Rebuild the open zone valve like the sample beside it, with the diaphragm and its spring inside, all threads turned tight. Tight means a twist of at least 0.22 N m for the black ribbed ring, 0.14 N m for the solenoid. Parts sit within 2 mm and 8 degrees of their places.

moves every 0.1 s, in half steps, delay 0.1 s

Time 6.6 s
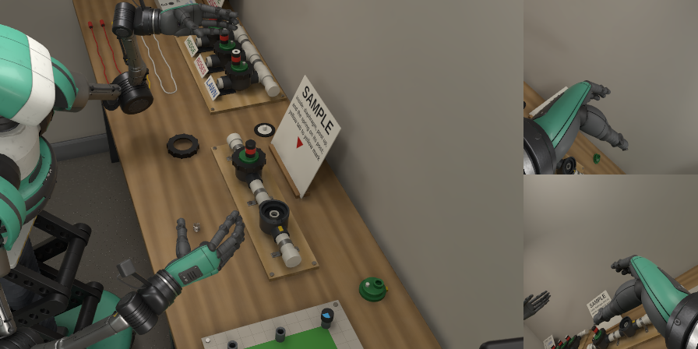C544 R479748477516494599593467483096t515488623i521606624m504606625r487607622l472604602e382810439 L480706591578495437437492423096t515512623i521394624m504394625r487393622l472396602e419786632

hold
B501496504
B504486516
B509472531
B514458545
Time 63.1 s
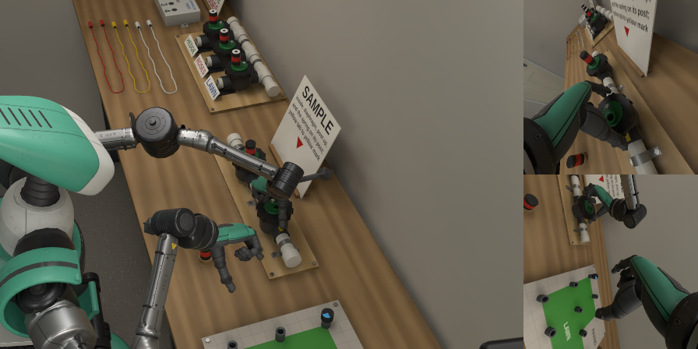C544 R498768464541587472556500583056t515498624i515595625m506543574r490540566l479539559e446762384 L516806544500600500531500405096t515511623i524396625m507395625r490460566l479461559e447757554

Li500507501m500505500
Lt500498501i500505500m500505500
Li500505500m500505500
Li500504500m500505500
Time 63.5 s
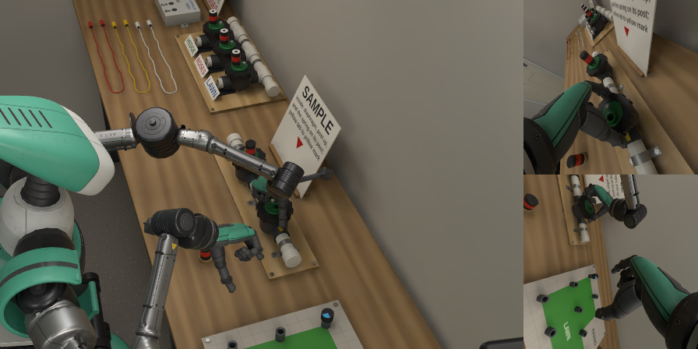C544 R498768464541587472556500583056t515498624i515595625m506543574r490540566l479539559e446762384 L516806544500600500531500405092t515509624i524405625m507401625r490460566l479461559e447757554

Lt500494501i500501500m500502500
L500500498500504500500t500485503i500504501m500505500r500500498l500499498
L500500498500530500500t501477503i499509501m500509500r500500497l501500497e498494535
L500498500500558500500t500477503i499511501m500512500l501499497
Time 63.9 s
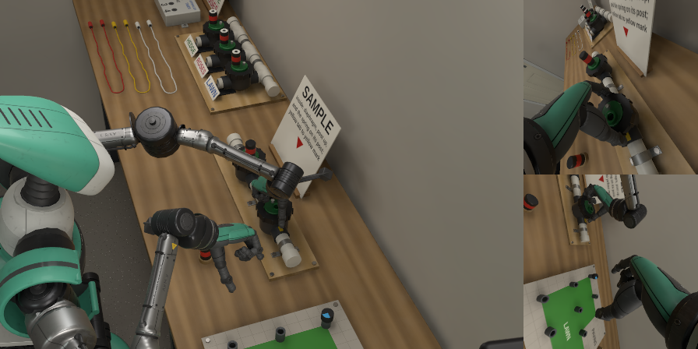C544 R498768464541587472556500583056t515498624i515595625m506543574r490540566l479539559e446762384 L516806544500600500523500403088t515505625i524405625m506401625r490460564l479461558e447756557

L499500502500584500500i499513501m500514500r500500497l501499498
L500500502500602500500i500514501r500500497l500500498e468468598
L500502500500610500500t503482502l500500498
L500502498500610500500t503481502r500500497l500500498
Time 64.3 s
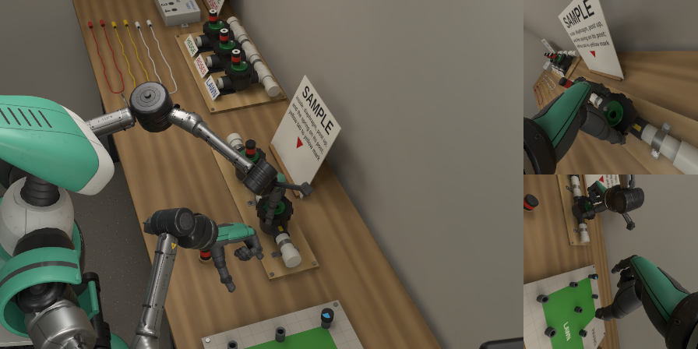C544 R498767464541587472556500583056t515498624i515595625m506543574r490540566l479539559e446762384 L516806544500600500455501411083t513503625i524407626m506403625r491460561l479460555e440751577

L500502498498610500500
L499502496498610500500i499512501r499499497l500499498
L499502496498610500500e452518575
L497502495498610500500
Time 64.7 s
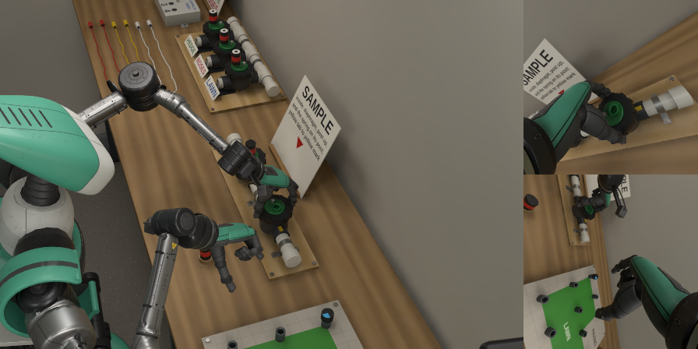C544 R498768464541587472556500583056t515498624i515595625m506543574r490540566l479539559e446763384 L517806544500600500404500471083t514503625i524406626m505403625r490459558l479459552e430753596

L497502495498606500500r500499499l500499499
L497502495498600500500
L497502495498596500500e495534514
L497500495499596502500t503483502i499514501r500499499l500500499
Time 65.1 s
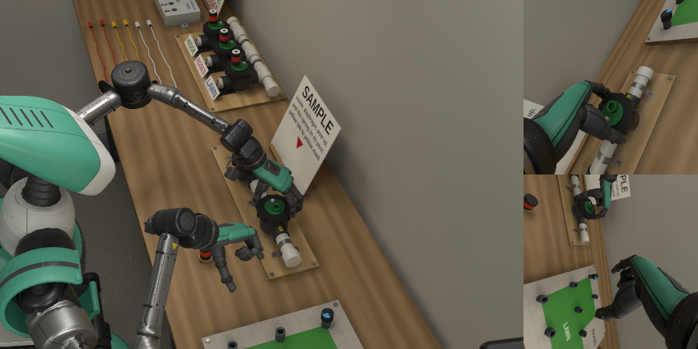C544 R498768464541587472556500583056t515498624i515595625m506543574r490540566l479539559e446763384 L517806544501600501410501543083t513502625i523406626m505403625r490458557l478458552e425760603

L497500495500600502500e524552482
L497500497499606502500
L495500497499608502500
L495500497499608502500
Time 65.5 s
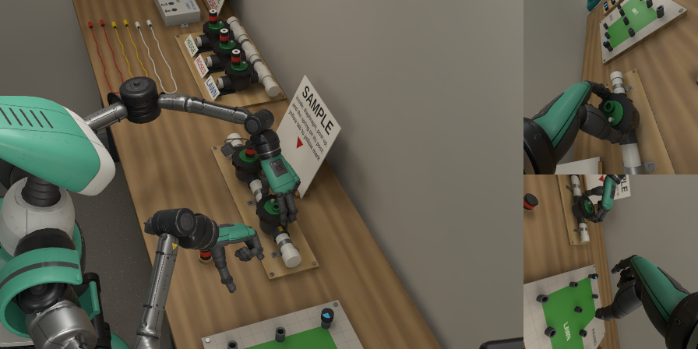C544 R498768464541587472556500583056t515498624i515595625m506543574r490540566l479539559e446763384 L517806544501600501463500593083t514503625i523406626m505403625r490458556l478458551e433769596

L496500499500600502500
L496500499500584502500
L496498501500566502500
L496498501500538502500
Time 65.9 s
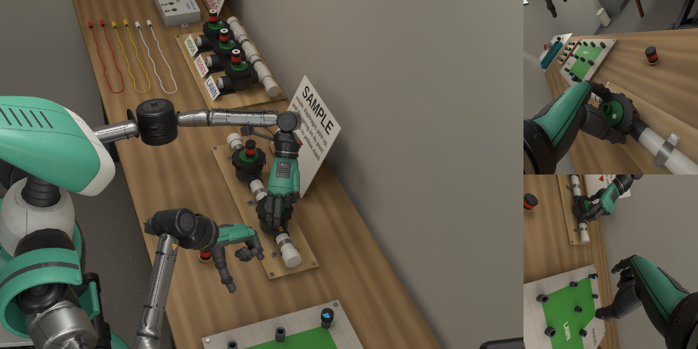C544 R498768464541587472556500583056t515498624i515595625m506543574r490540566l479539559e446763384 L517807544501600500524500597083t514503625i523406626m505403625r490458556l478458551e445768573

L496498501502514500500
hold
hold
Lt501485502i499510501m502509500r500499500
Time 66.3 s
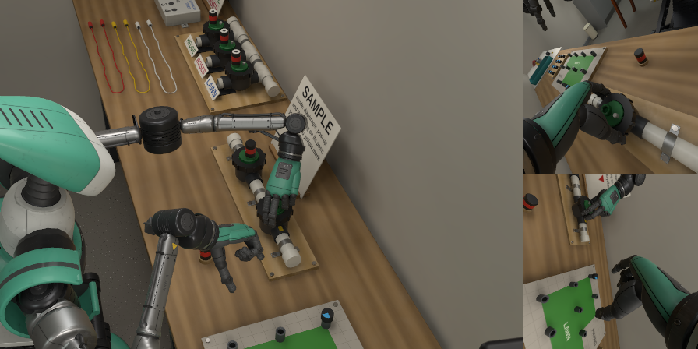C544 R498768464541587472556500583056t515498624i515595625m506543574r490540566l479539559e446763384 L517807544501600500531500595083t514503625i523407626m505404625r490458556l478458551e446767569

Lt501494501i500504500m501503500
Lt501500500i500499500m500499500r500501500
L499496502t501501500i500499500r500501500
L499484502t501502500i500498500m500499500
L500476502500496500500t501502500i500498500m500498500
L500480502500478500500t501503499i500494500m500495500r500500501l500500501e491492539
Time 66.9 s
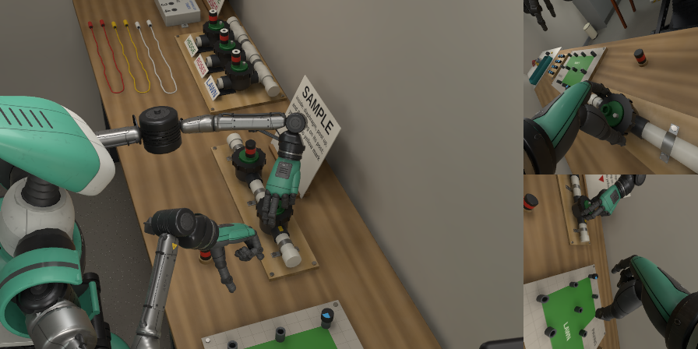C544 R498768464541587472556500583056t515498624i515595625m506543574r490540566l479539559e446763384 L517805544501600500530500595089t513506625i523404626m505401625r490458556l478458551e446766569

L500494500500460500500t501504499i500494500m501492500r500501504l500501504e476502580
L499500502500444500500t501504499i501494499m501494500r500501503l501503504
L498502500500422500500t501504499m501498500r500501506l501501504
L498500499498404500500i500497499
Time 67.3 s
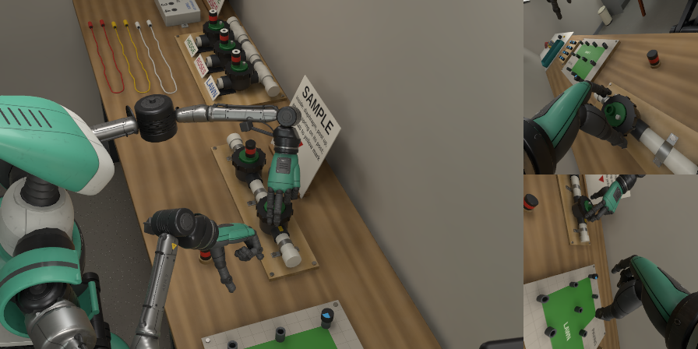C544 R498768464541587472556500583056t515498624i515595625m506543574r490540566l479539559e446762384 L517803544500600501499499600096t515510624i524396625m506393625r490459559l478460554e438767587

L495500497498396499500r500500504l500500502e436488592
L496500499498396499500i500499500l500500502
L498500499498398499500r500500502
L500500498498402499500r500500502l500500502
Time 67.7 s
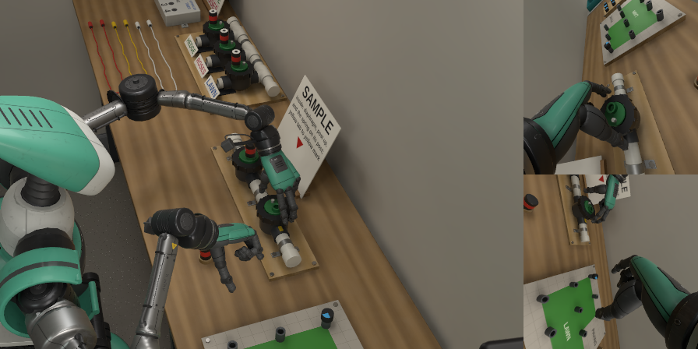C544 R498768464541587472556500583056t515498624i515595625m506543574r490540566l479539559e446763384 L517803544500600501431499572096t515512623i523394624m506394625r490459564l478460557e427763602

L500498498500404500500e484450504
L498498499500402500500
L500498498500398500500
L500500498500394500500e530464454
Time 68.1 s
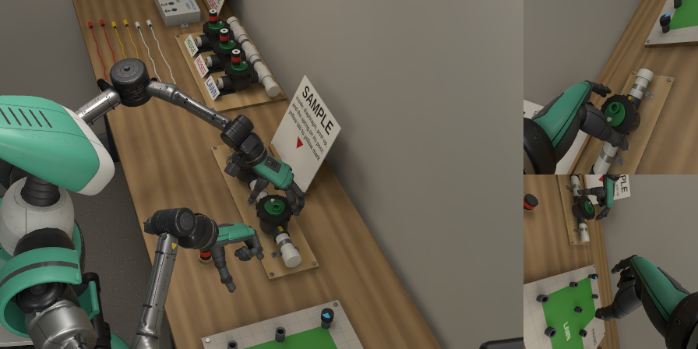C544 R498767464541587472556500583056t515498624i515595625m506543574r490540566l479539559e446762384 L516803544500600500400500510096t515512623i524394624m506394625r490459566l478460559e427753600

L502500500502390500500l501501501
L500500500502388500500e549478422
L500500500502388500500
L500498500502390501500e549496404
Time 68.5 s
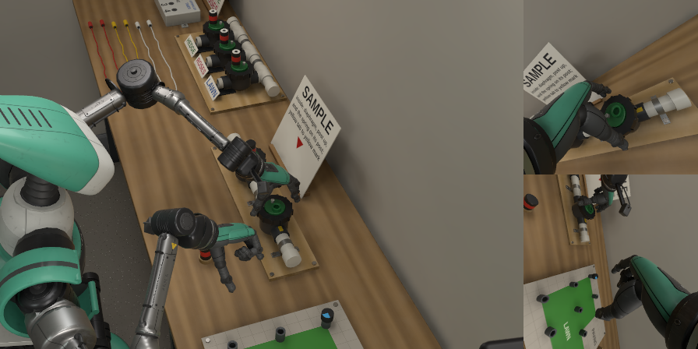C544 R498768464541587472556500583056t515498624i515595625m506543574r490540566l479539559e446763384 L517803544501600500430501428096t515512623i524394624m506394625r490459566l479461560e436749585

L500498498500390502500
L500498498500390502500
L497500497500398502500
L497502497500414502500
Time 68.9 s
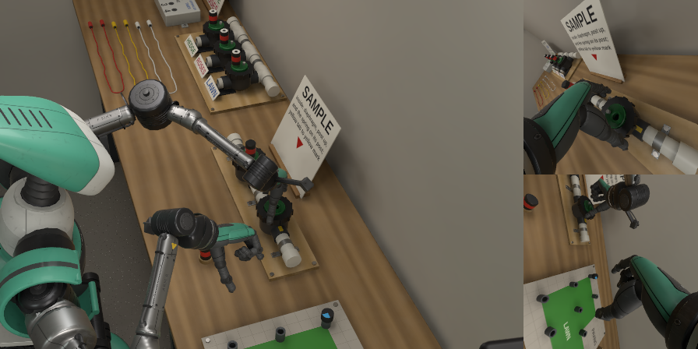C544 R498768464541587472556500583056t515498624i515595625m506543574r490540566l479539559e446763384 L517803544501600500493500400096t515512623i524394624m506394626r490459566l479461560e445753564

L498508499500440500500e514522431
L498520499500472500500
L498520500
L500512500
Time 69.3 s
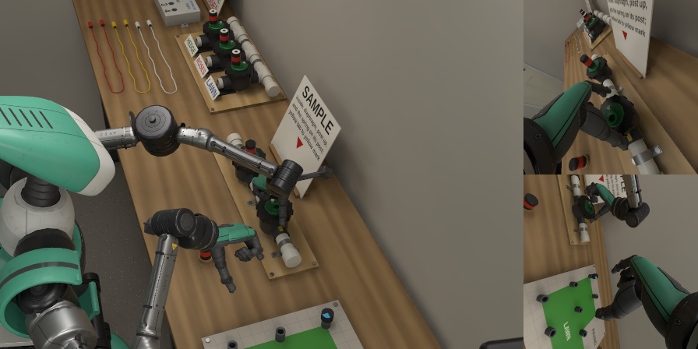C544 R498768464541587472556500583056t515498624i515595625m506543574r490540566l479539559e446763384 L517806544500600500529500404096t515512623i524394624m506394626r490459566l479461560e447757555

L500502500
hold
hold
Lt500495501i500508501m500505500
L498498499
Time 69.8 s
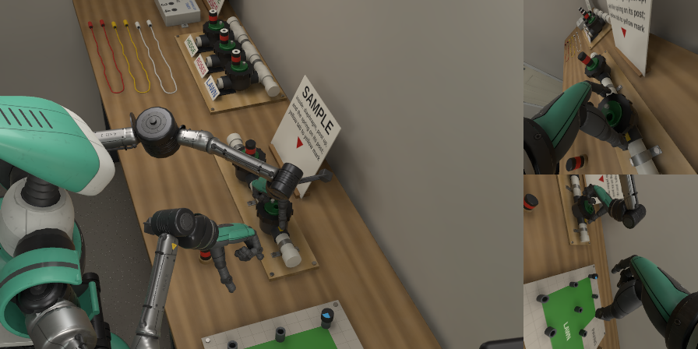C544 R498768464541587472556500583056t515498624i515595625m506543574r490540566l479539559e446763384 L517807544500600500528500404096t515512623i524395624m506394625r490459566l479461560e447757555

Lt500496501i500507501m500504500
Li500505500m500505500
Li500505500
Li500499500m500505500
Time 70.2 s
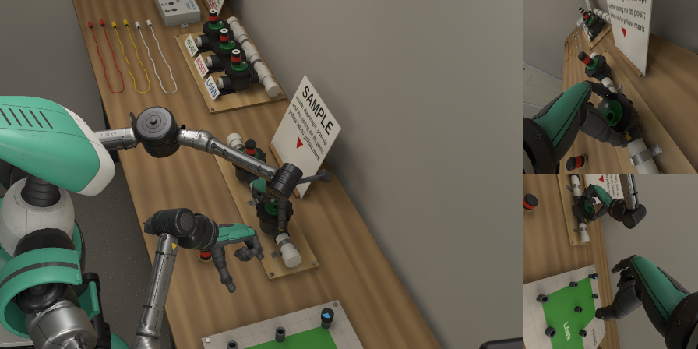C544 R498768464541587472556500583056t515498624i515595625m506543574r490540566l479539559e446763384 L516807544500600500528500404091t515508624i524404625m506400625r490459566l479461560e447757556

Lt500493501i500501500m500501500
L500498498500506500500t500484503i500506501m500505500r500500498l500500498
L500500500500530500500t500476503i499511501m500509500r500500497
L500500502500556500500t499477502i499512501m500512500l501500497
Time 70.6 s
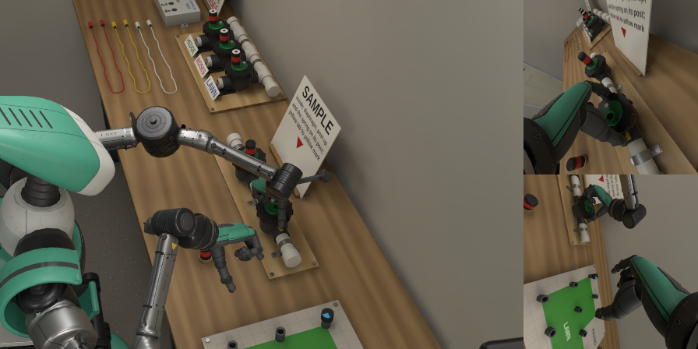C544 R498768464541587472556500583056t515498624i515595625m506543574r490540566l479539559e446763384 L517807543500600500524500403088t516505625i524404625m506401625r490460565l479461559e446756558

L499500502500582500500t500478502i499513501r500500497
L499500502500600500500r500500497l501499497
L499502502500608500500
L499502502498610500500r499500497l500500498
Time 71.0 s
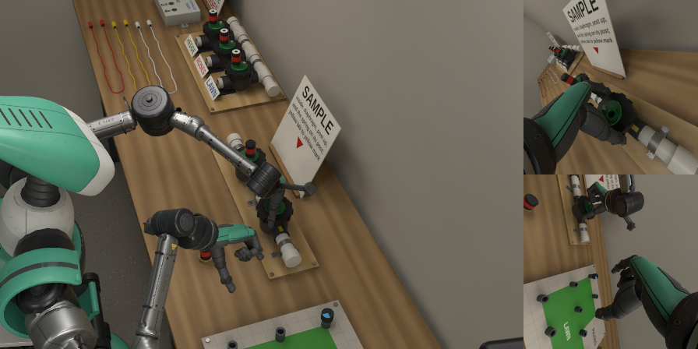C544 R498768464541587472556500583056t515498624i515595625m506543574r490540566l479539559e446763384 L517806543500600500463501407085t515504625i525404625m505403625r491460561l480461555e441751578

L499502502498610500500t501478502i498513501l500500498
L500502500498610500500m502509500r500499497l500500498
L500502500500610500500
L500502500500610500500r500499498l500499498e454524565
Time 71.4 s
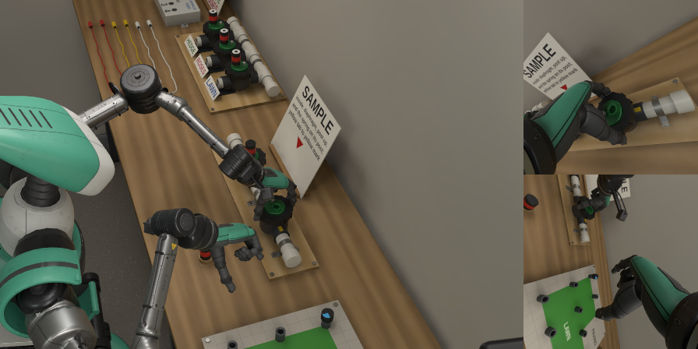C544 R498768464541587472556500583056t515498624i515595625m506543574r490540566l479539559e446763384 L516806544500600500407500462085t515504625i525404625m505403625r490459558l479460553e430754596

L500502498498606500500
L500502498498602500500
L500500498498598500500t503479502r500499499l500499499
L500500498498596500500
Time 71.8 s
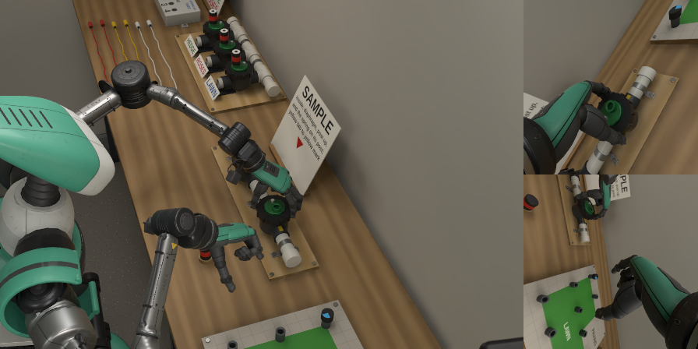C544 R498768464541587472556500583056t515498624i515595625m506543574r490540566l479539559e446763384 L516807544501600501407500537085t514504625i525404625m505403625r490459557l479459551e425761603

L500500498500598500500e526536479
L500500498500602500500
L499500496500606500500
L501500496500608500500
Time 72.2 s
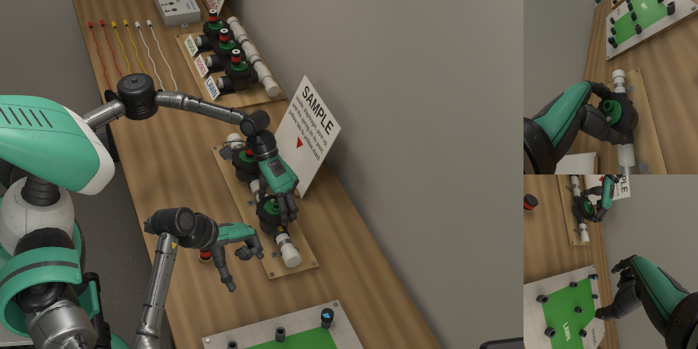C544 R498767464541587472556500583056t515498624i515595625m506543574r490540566l479539559e446762384 L517807544501600500454500589085t515504625i525404625m505403625r490458556l478459551e433769596

L501498496502602501500
L499498496502586501500e556478384
L497498497502564500500
L497498497502534500500
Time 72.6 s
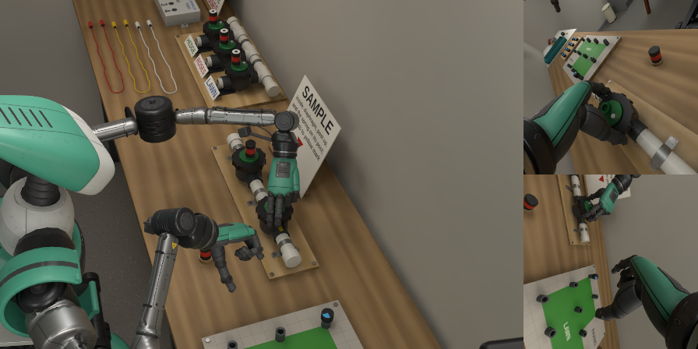C544 R498768464541587472556500583056t515498624i515595625m506543574r490540566l479539559e446763384 L517807544501600499520500598085t516505625i525405625m505404625r490458556l478459551e444767574

hold
hold
L498498499
Lt499477502i497512501m502507500r499499500
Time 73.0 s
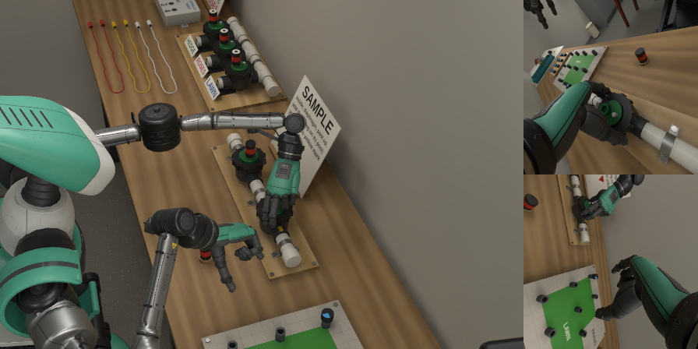C544 R498768464541587472556500583056t515498624i515595625m506543574r490540566l479539559e446763384 L517807544501600499529501596086t516505625i525405625m505405626r490458556l478459551e445766571

hold
Lt499485502i498508501m501505500
Lt500497501i500502500m500501500r501500500
Lt501501500i500499500m500499500r501501500
Lt501501500i500498500m500498500
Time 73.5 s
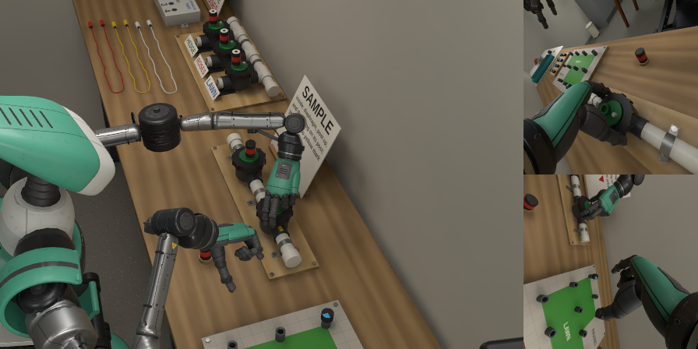C544 R498768464541587472556500583056t515498624i515595625m506543574r490540566l479539559e446763384 L517807544501600500529500596089t516508624i525405625m505404626r491457556l478459551e445766571

L498494500t501500500i500498500m500497500
L498482500t500501500i500497500m500497500
L500474502500494500500t500503499i500494500m501492500r500501502l500501501
L500482502500472500500t499503499i499495500m501492500l500501503
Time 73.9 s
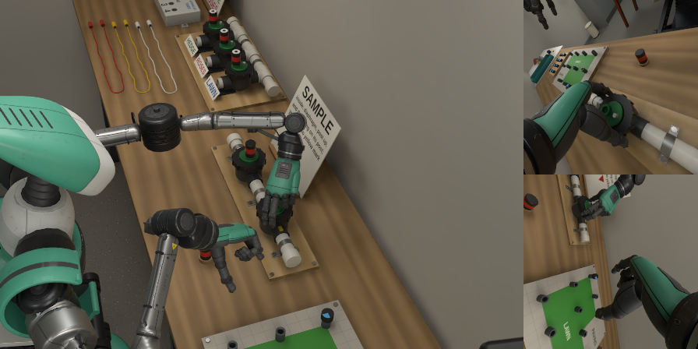C544 R498768464541587472556500583056t515498624i515595625m506543574r490540566l479539559e446763384 L517805544500600500528500596094t516509624i525401625m505401626r491458556l478459551e445765571

L500494502500450500500i499495499r499501506l501502506
L499500502500428500500r499501504e450506609
L498500500500410500500
L496500499500400500500r500500502l500500502
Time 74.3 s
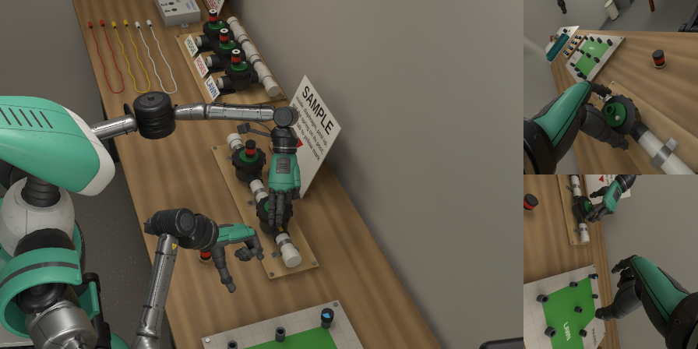C544 R498768464541587472556500583056t515498624i515595625m506543574r490540566l479539559e446763384 L517804544500600501479499598096t516512623i524395624m506394626r490460562l479461556e436766591

L496500499498398499500r500500502e440476574
L498500500498400499500r500500502l500500502
L498500500500402498500r500500502
L498502499500402500500r500500502l501500502
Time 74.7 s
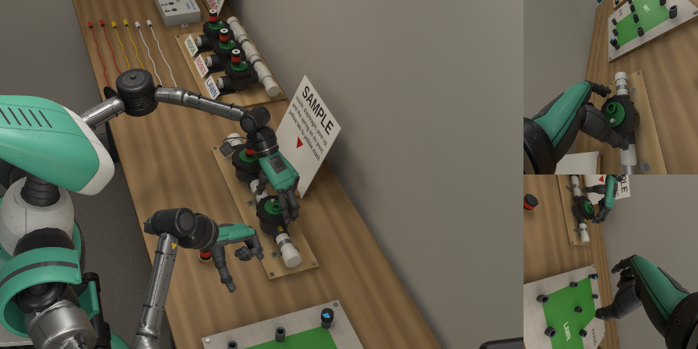C544 R498767464541587472556500583056t515498624i515595625m506543574r490540566l479539559e446762384 L517803544500600501424500566096t516512623i524394624m506394626r490460564l478461558e426759602

L500500498498402500500r500500502e494446491
L500498500500402500500
L500498500500400500500
L502498500500398500500
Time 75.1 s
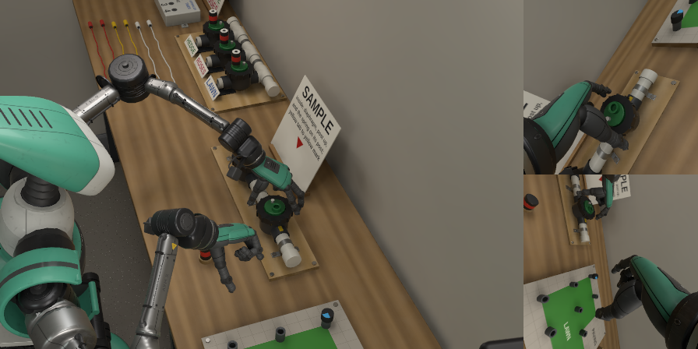C544 R498768464541587472556500583056t515498624i515595625m506543574r490540566l479539559e446763384 L516804544500600500400500500096t516512623i524394624m506394626r490460566l479461560e427749598

L502500501502398500500e545472432
L500498500502396500500
L500498500502396500500e547490415
L500500498500398502500
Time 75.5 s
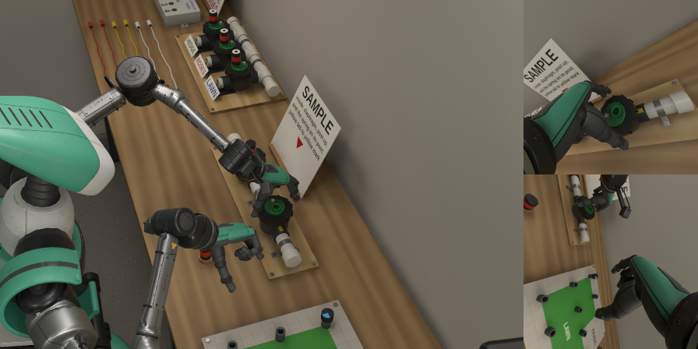C544 R498768464541587472556500583056t515498624i515595625m506543574r490540566l479539559e446763384 L517803544501600500426501432096t516512623i524394624m506394626r490460566l479461560e436746583

L500498498500398502500
L498500499500408502500e537520413
L498500499500424502500
L498508499500450500500
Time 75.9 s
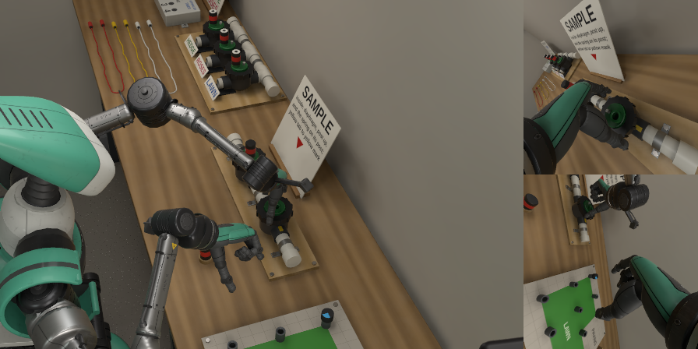C544 R498768464541587472556500583056t515498624i515595625m506543574r490540566l479539559e446763384 L517803544501600500493500400096t516512623i524394624m506394626r490460566l479461560e444749566

L500522498
L498522500
L498510500500500502500
hold
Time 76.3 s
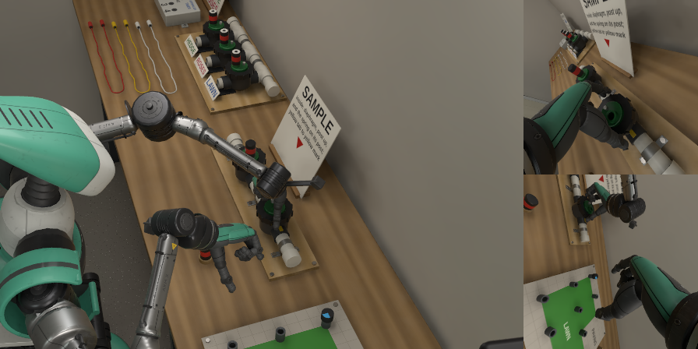C544 R498768464541587472556500583056t515498624i515595625m506543574r490540566l479539559e446763384 L517807544501600500502500400096t516512623i524394624m506394626r490460566l479461560e445752563

L500500498
Lt499495501i500501500m500501499
Lt499491501i500505501m500505499
L500500498t500491501i500505501m500505500
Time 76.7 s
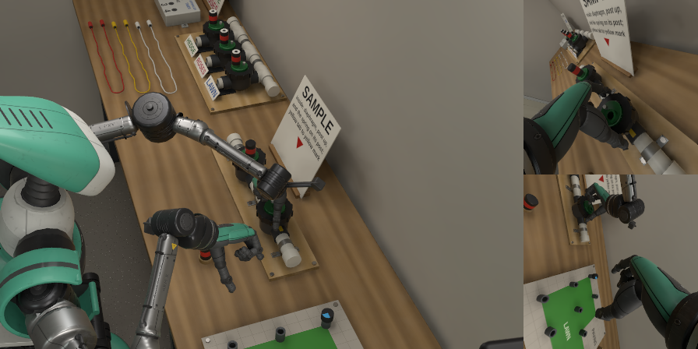C544 R498768464541587472556500583056t515498624i515595625m506543574r490540566l479539559e446763384 L517807544500600500502500400096t515509624i524396625m506395625r490460566l479461560e445752563

Lt500494500i500507500m500506500
Lt500499500m500506500
Li500500501m500505500
Lt500492501i500504501m500502500l500500499
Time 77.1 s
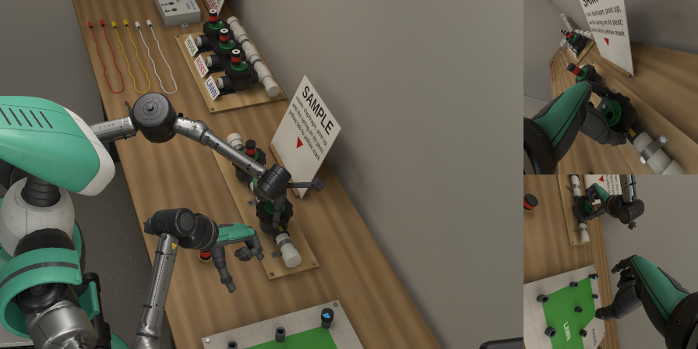C544 R498768464541587472556500583056t515498624i515595625m506543574r490540566l479539559e446763384 L517807544500600500502500400088t515504624i524401625m506401625r490460566l479461560e445752563

Lt501482501i500509501m500505500r500500497l500500498
L500498498500502500500t501475500i499513501m500510500l500500497
L500498500500522500500t501475501i499513502m500511501r500500497l501500497
L498498500500550500500t500476500r500500497
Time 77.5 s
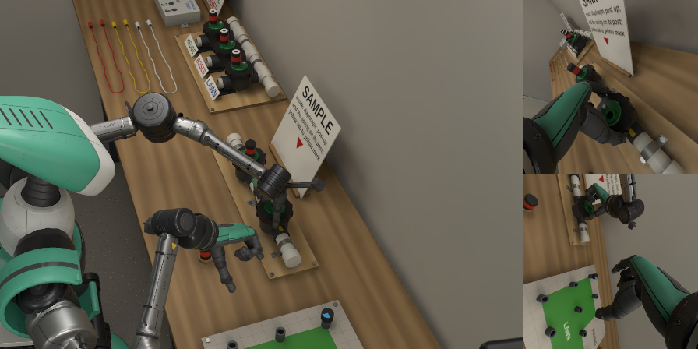C544 R498768464541587472556500583056t515498624i515595625m506543574r490540566l479539559e446763384 L517807544500600500500500400084t515500624i523401625m506401625r490460564l479461557e445752565

L498498500500578500500r500500497l501499497e472470571
L498500500500598500500m500511500r500500497
L498500500500608500500r500500497l500500498e451478596
L498500500498612500500r500499497l500500498
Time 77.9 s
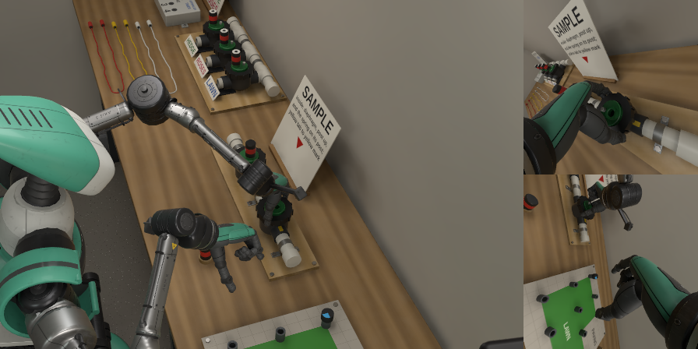C544 R498768464541587472556500583056t515498624i515595625m506543574r490540566l479539559e446763384 L517807544500600501443500418084t515500624i523401625m506401625r490460560l479460554e437747581

L498500500498612500500e448508591
L498500500498612500500
L498500500498608500500t500477500r500499498l500499499e456526566
L500500498498602499500
